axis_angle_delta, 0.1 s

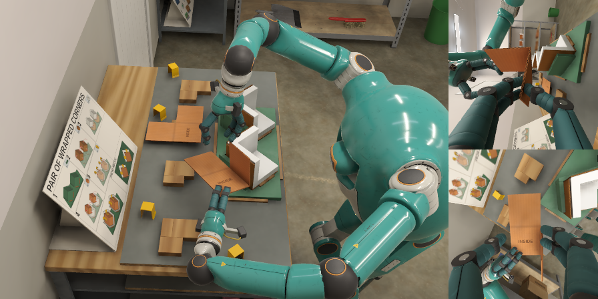R 530 1 316, 20 8 -98, -89 -40 -21, 56, tips 0 -37 145, 12 36 147, -12 36 146. L 532 116 225, -34 -94 0, 1 0 -100, 0, tips 0 8 144, 12 -5 146, -12 -5 146. Base. Camera 687 930 1228, -13 -69 -71, -99 15 4

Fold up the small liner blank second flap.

right position: 0.6 -1.3 0.0; rotation: -0.80 0.37 0.47 0.2; gripper: 5.5; thumb: 0.0 0.0 0.0; index: 0.0 0.0 0.0; middle: 0.0 0.0 0.0
left position: 0.0 0.0 0.0; rotation: -0.73 -0.59 -0.34 0.1; thumb: 0.0 -2.8 -1.8; index: 0.0 2.5 -1.6; middle: 0.0 2.6 -1.6
base: 0.0 0.0 0.0
